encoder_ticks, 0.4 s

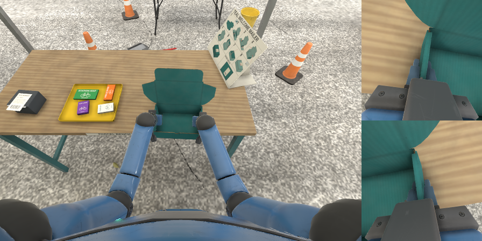R joints -17 8 89 -13 -62 22, 596 -107 830, 60 -3 -80, -5 -100 0, 15. L joints -11 8 88 -5 -60 8, 609 132 831, 60 -4 -80, -6 -100 0, 14. Torso joints 697. Base. Head 0 57. Camera 89 -1 1610, 54 0 -84, 0 -100 0
1859,2138,3055,1901,1340,2302,15,1927,2142,3051,1994,1364,2143,14,697,0,0,2048,2047,2701

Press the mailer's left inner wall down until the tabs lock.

1861,2136,3009,1893,1400,2309,12,1926,2142,3003,1985,1424,2151,12,694,0,0,2048,2047,2701
